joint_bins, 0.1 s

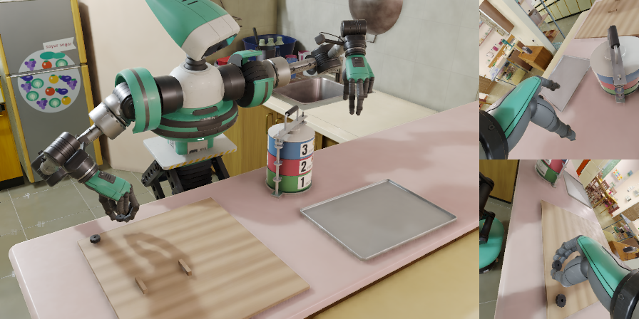R joints -1 56 36 115 97 -100 -45, 369 -386 51, -1 1 -100, 49 87 0, 18, tips 16 30 124, 24 62 125, 6 63 125, -10 40 61, -21 40 55. L joints 143 85 -101 114 106 -82 3, 427 313 228, 0 1 -100, -87 50 1, 96, tips 15 12 123, 23 -102 125, 6 -106 125, -10 -40 66, -21 -39 59. Torso joints 227. Base. Camera 1362 -645 701, -76 47 -45, 53 85 -1

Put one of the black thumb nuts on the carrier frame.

129 129 128 127 128 128 128 8 128 128 128 128 128 128 128 128 128 128 128 128 128 128 128 128 128 128 128 128 128 128 255 128 128 128 128 128 128 128 128 128 128 128 128 128 128 128 128 128 128 128
